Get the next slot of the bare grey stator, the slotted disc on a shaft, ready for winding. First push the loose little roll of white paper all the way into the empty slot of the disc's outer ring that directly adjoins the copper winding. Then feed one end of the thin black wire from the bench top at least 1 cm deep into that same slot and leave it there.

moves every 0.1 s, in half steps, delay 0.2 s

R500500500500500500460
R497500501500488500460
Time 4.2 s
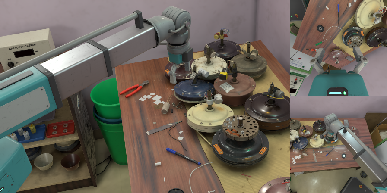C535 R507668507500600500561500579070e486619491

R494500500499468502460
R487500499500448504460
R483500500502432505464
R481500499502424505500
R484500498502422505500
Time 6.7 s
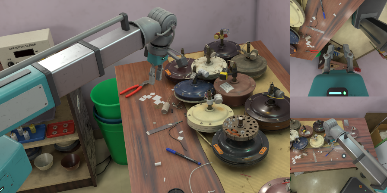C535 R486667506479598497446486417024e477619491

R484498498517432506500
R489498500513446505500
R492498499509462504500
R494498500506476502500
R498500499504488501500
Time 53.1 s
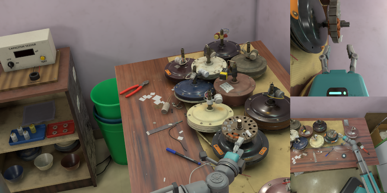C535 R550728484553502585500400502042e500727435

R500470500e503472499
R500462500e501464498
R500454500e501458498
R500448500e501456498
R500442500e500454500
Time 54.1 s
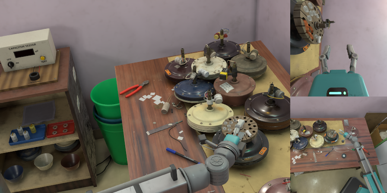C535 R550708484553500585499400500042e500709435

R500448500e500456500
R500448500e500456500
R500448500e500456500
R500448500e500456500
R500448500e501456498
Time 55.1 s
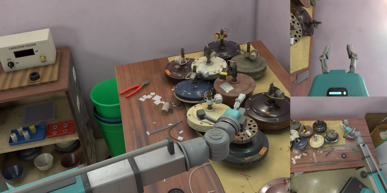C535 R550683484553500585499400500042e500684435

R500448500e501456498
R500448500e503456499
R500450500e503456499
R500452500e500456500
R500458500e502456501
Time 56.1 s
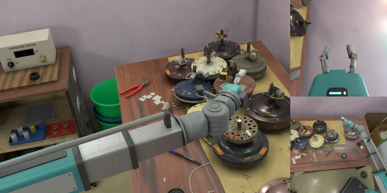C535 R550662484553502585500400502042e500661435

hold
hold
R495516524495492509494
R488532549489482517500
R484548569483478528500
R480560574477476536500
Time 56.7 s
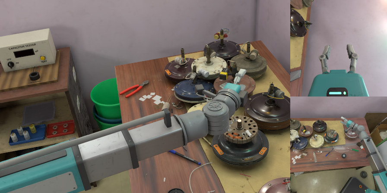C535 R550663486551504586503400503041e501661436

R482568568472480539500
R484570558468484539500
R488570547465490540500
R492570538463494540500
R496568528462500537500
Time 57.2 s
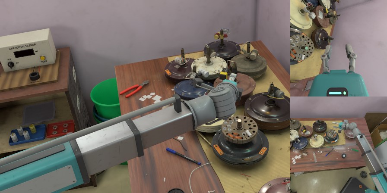C535 R545678504528536589530409527036e508661451

R498564521461506534500
R501558513460510532500
R506554507458514531500
R508548501457518528500
R512544496457522524500
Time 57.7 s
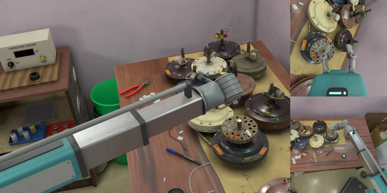C535 R544696511511570570558438553036e516661466

R514538491458526520500
R517532489459528517500
R520526486459530512500
R521520484460530510500
R518512486466528506500
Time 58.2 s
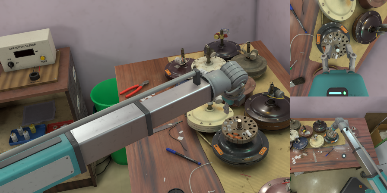C535 R548707510505593537580474555036e522661480

R512506490475522503500
R509502493485514501500
R507500494489508500500
R503500497
R501500498498502499500
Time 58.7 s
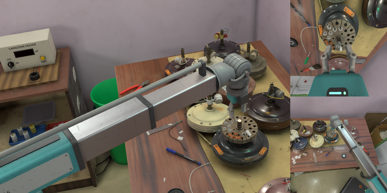C535 R552710507505599509591491540036e527661489

hold
hold
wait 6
R503500503501500503488
R505500504503500503500
R506500502501500503500
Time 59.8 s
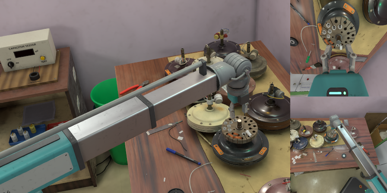C535 R552710506506600507592492538036e527661490

hold
hold
hold
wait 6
R500504500
R500518500e500518500
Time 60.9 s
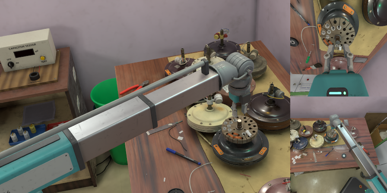C535 R553710507504600508592494538024e529661490

R500534500e500534500
R500544500e500542500
R500542500e501544498
R498532499e501532498
hold
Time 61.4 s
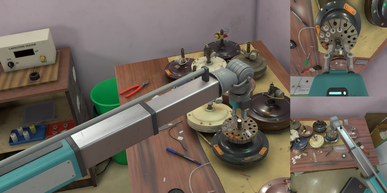C535 R553717507504600508592494538024e529667490

hold
hold
hold
hold
hold
hold
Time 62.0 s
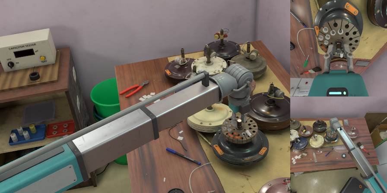C535 R553720507504600508592494538024e529671490

hold
R500500500500500500476
hold
hold
hold
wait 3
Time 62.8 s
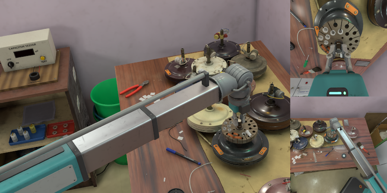C535 R553720507504600508592494538014e529671490

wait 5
R501500503499502502500
R503500503497506501500
R502500505497510503500
R502502505497514503500
R503502508497514503500
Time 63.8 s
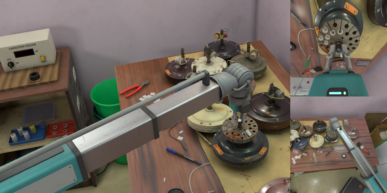C535 R553720507503600506593495536014e529671491

R503502508495514502500
R505502508495514502500
R503502508497514503500
R504502506497512503500
R502502505497508503500
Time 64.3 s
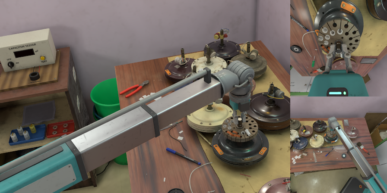C535 R554720508501600502597498523014e531672494

R502502505497506501500
hold
R501502503500502500500
hold
hold
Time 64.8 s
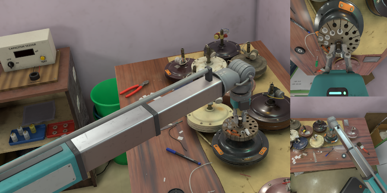C535 R554720509500600500598500518014e532672497

R501502503500500500510
hold
hold
hold
hold
hold
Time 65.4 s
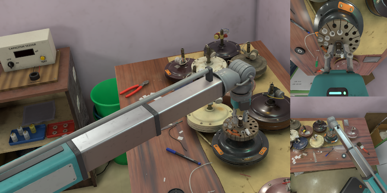C535 R554720509500600500598500517024e532672497

R500498500
hold
hold
hold
R504500491499500504500
R509500482498498510500
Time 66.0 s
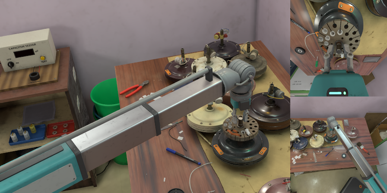C535 R554720510500600500598500518024e532671497

R514498473499498515500
R514498469496496516500
R513498471497498514500
R510498478498498512500
R508498486499498508500
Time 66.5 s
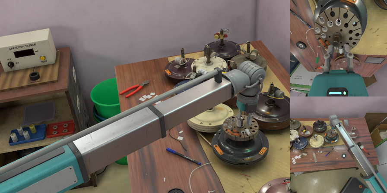C535 R557720504490599498598510519024e539671493

R504498491
R501498496499500502500
hold
hold
hold
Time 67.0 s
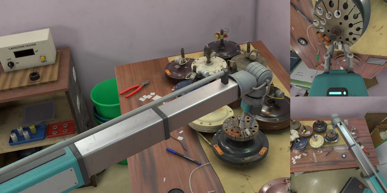C535 R559720501485599497597516520024e543671491

R501500498500500500493
R503500499500502500500
hold
hold
hold
hold
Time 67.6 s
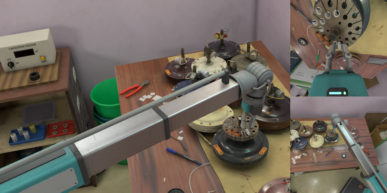C535 R559720501485599497597516519017e544671491

hold
hold
hold
R500508500e500508500
R500516500e500518500
R500520500e500520500
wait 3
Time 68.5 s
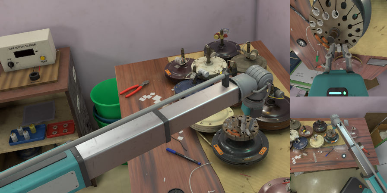C535 R559723501485599497597516519017e544674491

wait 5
R500500500
R500502500
R500504500
R500502500
hold
hold
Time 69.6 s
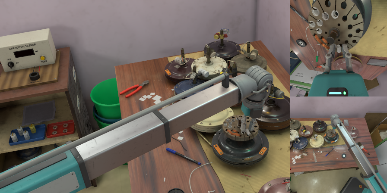C535 R559723501485599497597516519017e544675491

hold
R500500500
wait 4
R500502500
hold
hold
hold
R500500500500500500483
hold
hold
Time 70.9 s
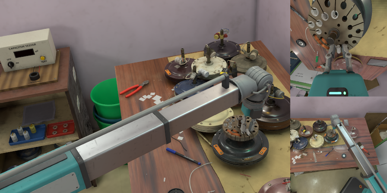C535 R559724501485599497597516519017e544675491

hold
hold
hold
hold
hold
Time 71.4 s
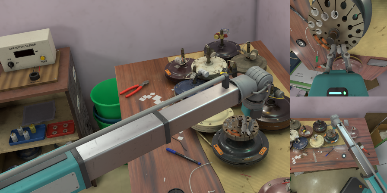C535 R559724501485599497597516519011e544675491

R500498500
R500488500e500488500
R500474500e500474500
R500468500e500468500
R500476500e500476500
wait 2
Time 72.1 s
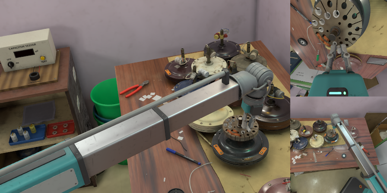C535 R559719501485599497597516519011e544671491

hold
hold
R485500499513500499500
R473500498527500496500
R461494496540502492500
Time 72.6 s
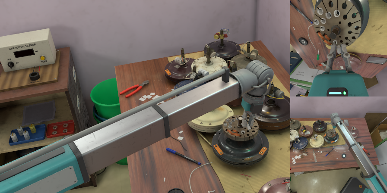C535 R559718501485599498597515519011e544670491

R456488498547506490500
R455480495549510489500
R457472490549510489500
R462466488549512489500
R466458483547516488500
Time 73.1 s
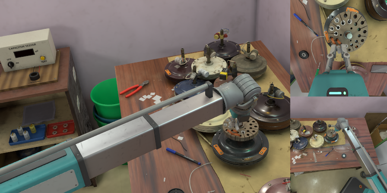C535 R548715500494593536598500517011e530670474

R471454476547520488500
R472448472547522490500
R477444465545522489500
R483440459543524489500
R494438461543528489500
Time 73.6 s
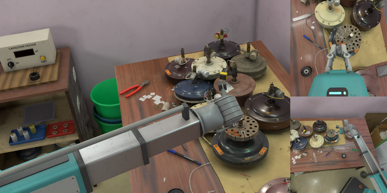C535 R540704494512569572599486497011e512670452

R503436469542528491500
R520434486544528491500
R539432504543528493500
R558434527545528496500
R570436542544528498500
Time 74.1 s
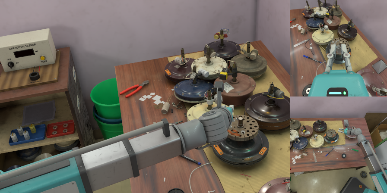C535 R541687487537535586593484467011e499670437

R565448542537524499500
R554462533528518500500
R538474523519512501500
R525486514512508502500
R510494506
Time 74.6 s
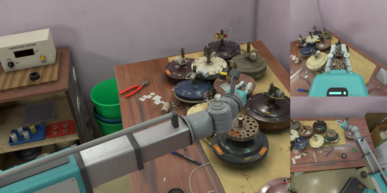C535 R556674495555508583583497445011e504670445

hold
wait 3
R500502500
R500510500e500512500
R500522500e500526500
R502536501e500536500
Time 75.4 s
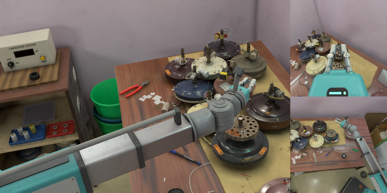C535 R558673496557506582582500443011e506670447

R500546500e500542500
R500554500e500544500
R500556500e500546500
R500554500e500544500
R500550500e500544500
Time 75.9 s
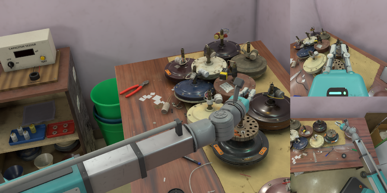C535 R558684496557507582582500443011e506679447

R500550500e500544500
R500550500e500544500
R501548498e498544499
R501550498e498544499
R500550500e497544501
